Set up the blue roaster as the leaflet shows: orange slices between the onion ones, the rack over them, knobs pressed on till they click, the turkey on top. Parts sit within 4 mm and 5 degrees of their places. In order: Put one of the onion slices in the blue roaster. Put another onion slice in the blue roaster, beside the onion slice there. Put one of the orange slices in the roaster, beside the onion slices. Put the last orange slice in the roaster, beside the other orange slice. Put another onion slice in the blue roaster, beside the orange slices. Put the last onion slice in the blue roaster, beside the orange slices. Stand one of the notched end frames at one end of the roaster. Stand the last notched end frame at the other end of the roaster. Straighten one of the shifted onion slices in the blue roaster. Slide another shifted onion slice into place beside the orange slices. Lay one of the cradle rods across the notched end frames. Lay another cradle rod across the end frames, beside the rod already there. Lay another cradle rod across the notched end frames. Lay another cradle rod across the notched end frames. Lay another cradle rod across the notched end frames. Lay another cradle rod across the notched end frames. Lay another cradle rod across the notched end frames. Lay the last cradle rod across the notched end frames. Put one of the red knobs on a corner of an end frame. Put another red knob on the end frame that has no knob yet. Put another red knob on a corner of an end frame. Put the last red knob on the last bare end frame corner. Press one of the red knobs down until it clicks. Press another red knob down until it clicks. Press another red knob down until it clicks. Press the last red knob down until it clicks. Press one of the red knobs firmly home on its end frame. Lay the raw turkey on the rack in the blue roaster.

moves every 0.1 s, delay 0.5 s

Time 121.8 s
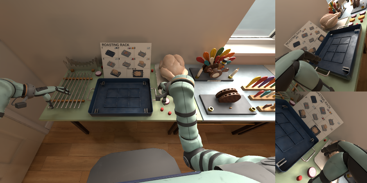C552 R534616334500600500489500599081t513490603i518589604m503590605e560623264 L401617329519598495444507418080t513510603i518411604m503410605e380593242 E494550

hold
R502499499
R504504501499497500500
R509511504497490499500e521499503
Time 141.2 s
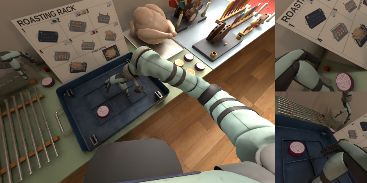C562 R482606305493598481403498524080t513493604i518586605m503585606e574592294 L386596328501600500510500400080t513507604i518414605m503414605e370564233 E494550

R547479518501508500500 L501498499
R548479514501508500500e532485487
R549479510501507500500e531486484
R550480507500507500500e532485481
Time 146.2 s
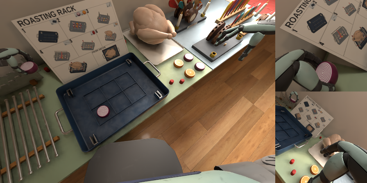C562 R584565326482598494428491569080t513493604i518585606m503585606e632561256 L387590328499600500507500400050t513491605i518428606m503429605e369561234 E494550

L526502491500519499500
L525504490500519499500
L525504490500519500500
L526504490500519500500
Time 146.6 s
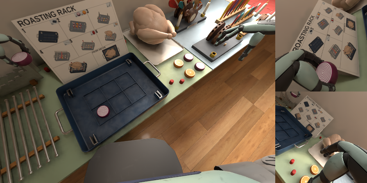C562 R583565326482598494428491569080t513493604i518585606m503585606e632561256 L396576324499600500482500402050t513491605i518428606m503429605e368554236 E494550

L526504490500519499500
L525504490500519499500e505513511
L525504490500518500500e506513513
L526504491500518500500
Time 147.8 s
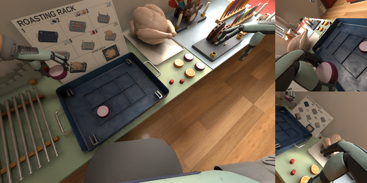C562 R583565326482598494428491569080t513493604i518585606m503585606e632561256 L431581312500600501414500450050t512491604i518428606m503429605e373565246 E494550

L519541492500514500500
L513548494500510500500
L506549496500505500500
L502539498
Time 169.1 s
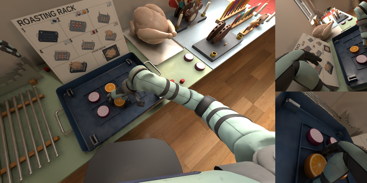C562 R483623301500600500400500500070t513498605i518580606m503580606e573601286 L402565306519598498445509417080t513507604i518414605m503415605e367554224 E494550

R501493499i500503499
R501488499i500501500
R501482499
R502472501
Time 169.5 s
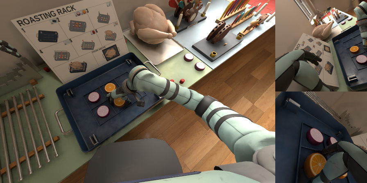C562 R483623301500600500400500500078t513493604i518583606m503586605e573601286 L402565306519598498445509417080t513507604i518414605m503415605e367554224 E494550

R506463503500501500500e500481517
R515460510500505500500e508478516
R526464518500508500500e520477513
R536477525500511500500e529484504
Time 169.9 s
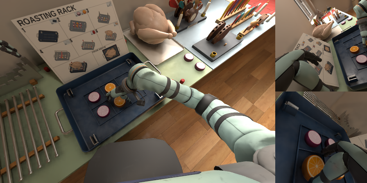C562 R483619301500600500400500500080t513493604i518587605m503586605e573600287 L402565306519598498445509417080t513507604i518414605m503415605e367554224 E494550

R542491529500514500500e534492494
R544499531500514500500e534496488
R544502531500514500500e532498486
R544503531500515500500e529498486
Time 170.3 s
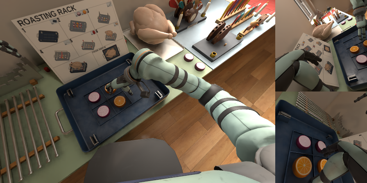C562 R487604305500600500400500505080t513493604i518585605m503586605e575592294 L402565306519598498445509417080t513507604i518414605m503415605e368554224 E494550

R544503531500515499500e525497486
R544503532500515499500e522497486
R544503531500515499500e519497487
R544504531501514500500
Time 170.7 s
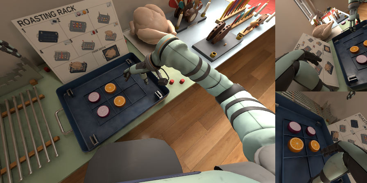C562 R505601318499600500403499525080t513493604i518585605m503586605e589587292 L402565306519598498445509417080t513507604i518414605m503415605e367554224 E494550

R544503531501514500500
R544503531500515499500
R544504531500515499500
R544503532501515500500e505499496
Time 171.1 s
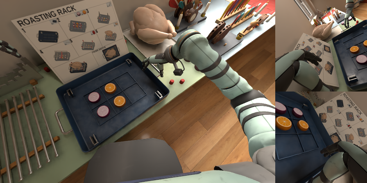C562 R522602330500600500410500544080t513493604i518585605m503586605e601586286 L402565306519598498445509417080t513507604i518414605m503415605e367554224 E494550

R543503532501515500500e502500499
R543503531501515499500e500498502
R544503531501515499500
R544503531501514499500
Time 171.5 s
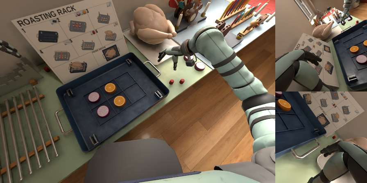C562 R544604346500600499424500565080t513493604i518585605m503586605e608584281 L402565306519598498445509417080t513507604i518414605m503415605e367554224 E494550

R543504531501514499500
R541508530501514499500
R537512527500513499500
R523518517500509499500
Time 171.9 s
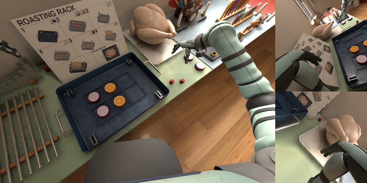C562 R563606360499600500441500580080t513493604i518585605m503586605e610583280 L402565306519598498445509417080t513507604i518414605m503415605e367554224 E494550

R509520507
R501513501
R499504499
R499500499501500500500
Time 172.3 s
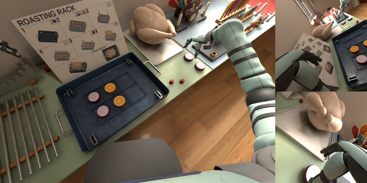C562 R582609374499600500459500591080t513493604i518585605m503586605e608580283 L402565306519598498445509417080t513507604i518414605m503415605e367554224 E494550

R500499499
hold
hold
hold
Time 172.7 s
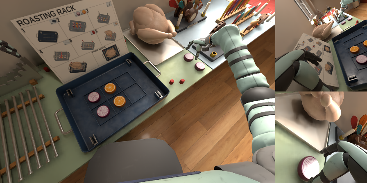C562 R586616378500600499464500593080t513493604i518585605m503586605e606581285 L402565306519598498445509417080t513507604i518414605m503415605e367554223 E494550

hold
R499498498
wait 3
R500506500t500506500i500497500m500495500
R500514500t500511500i500491500m500489500
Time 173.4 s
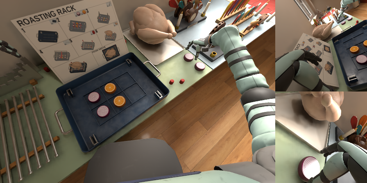C562 R586616378500600500464500593080t513493604i518585605m503586605e606582285 L402565306519598498445509417080t513507604i518414605m503415605e367554224 E494550

R500516499t500511500i500491500m500488500
R500513499t500510500m500488500
R500507499t500504500i500494499m500495500
R500502499t500505500i500493500m500495500
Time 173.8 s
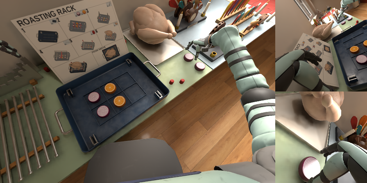C562 R586617378500600500464500593079t513494604i518585606m503586605e606582284 L402565306519598498445509417080t513507604i518414605m503415605e367554224 E494550

Rt500503500i500502500m500499500
Rt501509499i500501500m500498499
Rt501514499i500496500m501496499
Ri500494500
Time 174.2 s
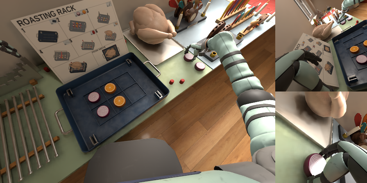C562 R586623378500600500464500593054t513506605i517575606m503572605e604584284 L402565306519598498445509417080t513507604i518414605m503415605e367554223 E494550

R500497499t500514499i500492500m500492499
R499487498m500492499
R497474496500499500500
R487466488500495500500
R475465479500491500500
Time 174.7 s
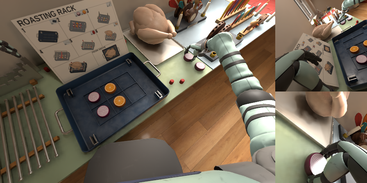C562 R586624378500600500464500593052t513509604i518574606m503572605e604584284 L402565306519598498445509417080t513507604i518414605m503415605e367554224 E494550

R466475471500487500500
R460486466500484501500
R458490465499484501500e501506493
R457491465499484501500e499506497
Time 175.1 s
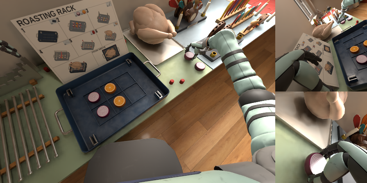C562 R585620377500600500464500593050t513510605i518573606m503571605e606583284 L402565306519598498445509417080t513507604i518414605m503415605e367554223 E494550

R457491466499483501500e498504500
R456491467499482501500e495503504
R454491470499482500500e490502508
R452491472499483500500
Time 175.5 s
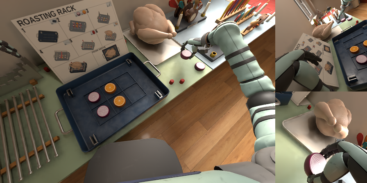C562 R571608366500600501447499585050t513509605i518573606m503571605e610582280 L402565306519598498445509417080t513507604i518414605m503415605e367554224 E494550

R450490476500482501500
R449490479500481501500
R448490482499482501500e469501523
R447490485499482501500e464501524
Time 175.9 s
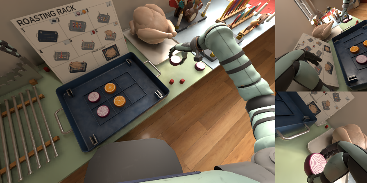C562 R552605351500600501428500569050t513509605i518573606m503571605e610584279 L402564306519598498445509417080t513507604i518414605m503415605e367554224 E494550

R446490488500481501500e461498525
R447492490500482501500e458497523
R448498491500482501500e455500518
R450508491500483501500e455504511
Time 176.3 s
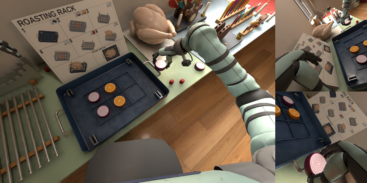C562 R530601341500600501412500547050t513509605i518573606m503571605e602584286 L402565306519598498445509417080t513507604i518414605m503415605e367554224 E494550

R461525492500487501500e464513500
R474538495501491501500e474520492
R488536497e485520489
R497528498
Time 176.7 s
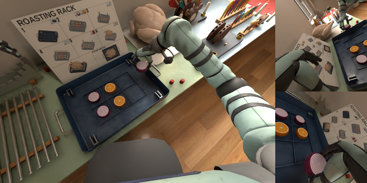C562 R506598336500600500402500521050t513509605i518573606m503571605e586583297 L402565306519598498445509417080t513507604i518414605m503415605e367554224 E494550

R501515499
R501504499500500500500
R501499499
hold
